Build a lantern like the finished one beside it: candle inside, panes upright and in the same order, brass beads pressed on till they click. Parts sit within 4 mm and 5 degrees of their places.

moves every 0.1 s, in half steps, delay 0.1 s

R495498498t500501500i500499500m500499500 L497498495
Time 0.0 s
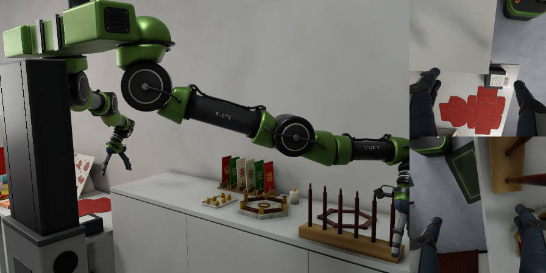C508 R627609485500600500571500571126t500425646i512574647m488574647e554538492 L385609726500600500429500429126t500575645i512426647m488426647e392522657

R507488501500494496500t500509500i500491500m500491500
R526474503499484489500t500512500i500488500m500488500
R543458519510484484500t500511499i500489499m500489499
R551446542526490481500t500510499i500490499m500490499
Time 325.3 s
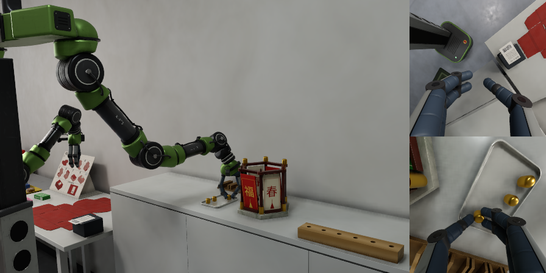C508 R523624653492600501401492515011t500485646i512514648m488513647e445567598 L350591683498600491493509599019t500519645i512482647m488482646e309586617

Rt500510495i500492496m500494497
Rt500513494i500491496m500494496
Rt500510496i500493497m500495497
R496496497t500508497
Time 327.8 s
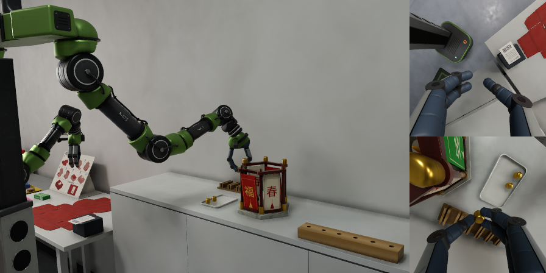C508 R538589651502600508401501516008t500487645i512513647m488512646e454560599 L350591683498600491493509599019t500519645i512482647m488482646e309586617

R593384462512502488500
R590392447506504490500
R586408429502504495500
R582424412496506500500
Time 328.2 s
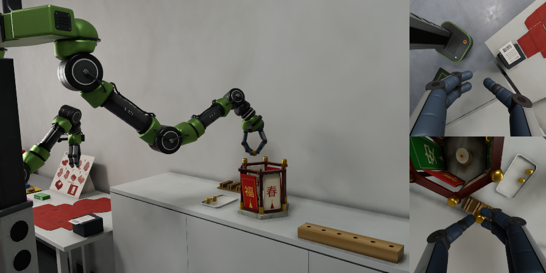C508 R554572644507599513402505518008t500487645i512513647m488512646e464551598 L350591683498600491493509599019t500519645i512482647m488482646e309586617

R576446392492506506500
R571462377491508509500
R563478363490508512500
R551490358489506514500
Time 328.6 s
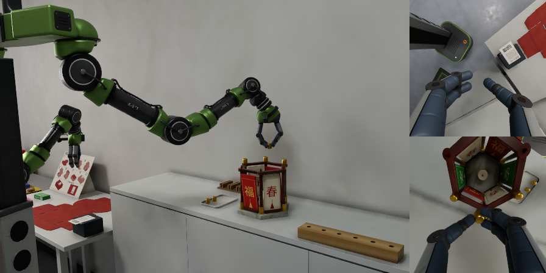C508 R566565625503600508402501522008t500487645i512513647m488512646e474543592 L350591683498600491493509599019t500519645i512482647m488482646e309586617

R537506362488504517500
R524518375488504517500
R513530407494502514500
R505540437496500511500
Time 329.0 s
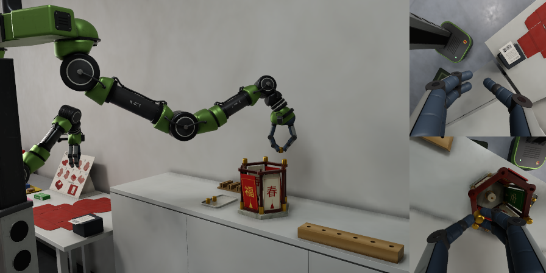C508 R571567606495600503403494524008t500487645i512513647m488512646e479540585 L350591683498600491493509599019t500519645i512482647m488482646e309586617

R500546467499498507500
R497546486
R496534495
hold
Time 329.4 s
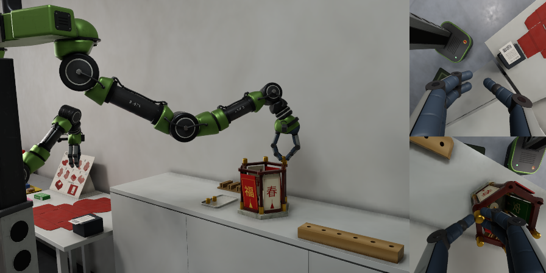C508 R572575601490600502403490523008t500487645i512513647m488512646e479541581 L350591683498600491493509599019t500519645i512482647m488482646e309586617

hold
hold
hold
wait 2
R496502500
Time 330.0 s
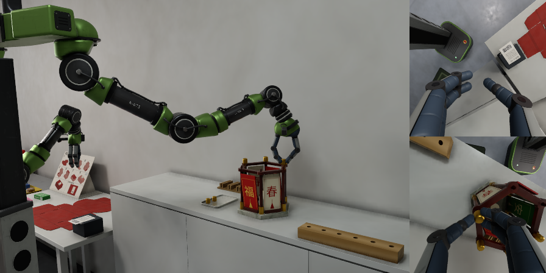C508 R572576600491600502403490523008t500487645i512513647m488512646e479541581 L350591683498600491493509599019t500519645i512482647m488482646e309586617

R496510500
R496514500
R496516500t500510496m500490495
R496514500
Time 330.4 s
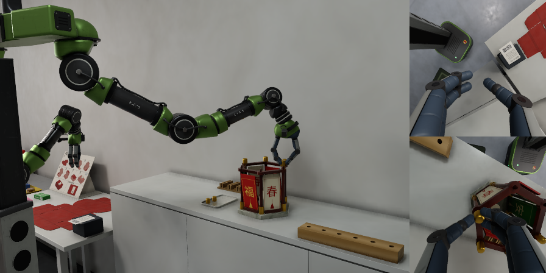C508 R572578601491600502403490523008t500487645i512513647m488512646e479542581 L350591683498600491493509599019t500519645i512482647m488482646e309586617

R496514500
hold
Rt500511496m500492497
hold
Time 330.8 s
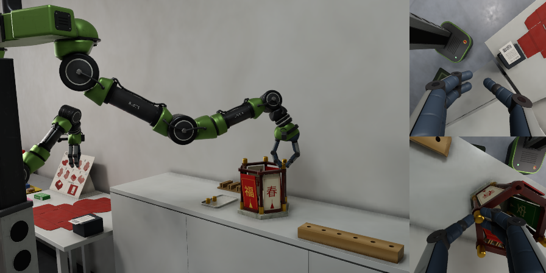C508 R572581601491600502403490523008t500487645i512513647m488511646e478542581 L350591683498600491493509599019t500519645i512482647m488482646e309586617

R496498497
hold
hold
hold
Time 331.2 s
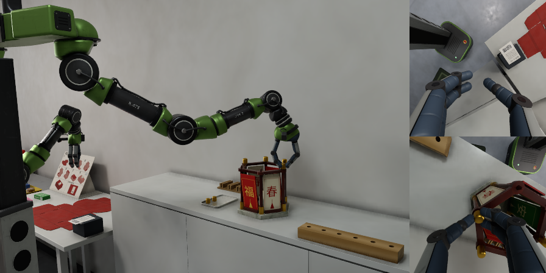C508 R572581601491600502403490523008t500487645i512513646m488511646e478542581 L350591683498600491493509599019t500519645i512482647m488482646e309586617

hold
Rt500507498i500493498m500495498
Rt500501500i500499500m500499500
Rt500499500i500501500m500501500
Rt500498500i500502500m500502500
Rt500497500i500503500m500504500
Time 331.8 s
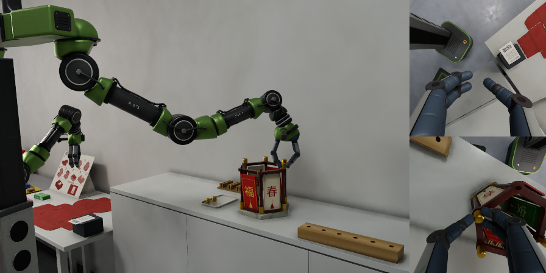C508 R572580601491600502403490523012t500485645i512514647m488513646e478542581 L350591683498600491493509599019t500519645i512482647m488482646e309586617

Rt500494500i500506500m500506500
Ri500506500m500506500
Ri500504500
hold
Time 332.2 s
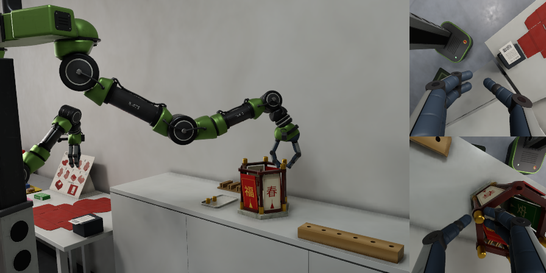C508 R572581601491600502403490523024t500479645i512520647m488520646e478542581 L350591683498600491493509599019t500519645i512482647m488482646e309586617

hold
R496490500
R496476500500502496500
R496466500497502490500
R493466499495500480500
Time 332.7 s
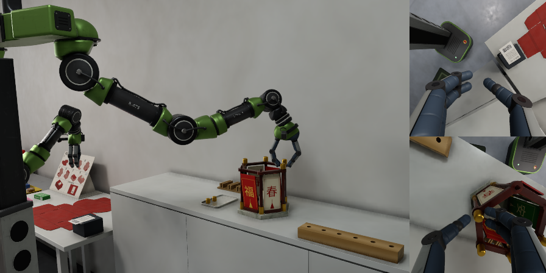C508 R572578601493600502403492524024t500479645i512521647m488520646e478543581 L350591683498600491493509599019t500519645i512482647m488482646e309586617

R491474500494500478500
R491484500496500482500
hold
hold
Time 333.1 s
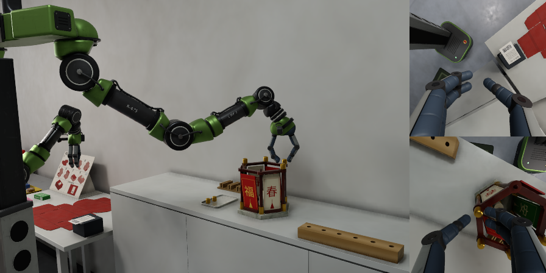C508 R571575601503600499403503524024t500479645i512521647m488520646e474548582 L350591683498600491493509599019t500519645i512482647m488482646e309586617

hold
hold
hold
hold
Rt500514499i500485498m500486499
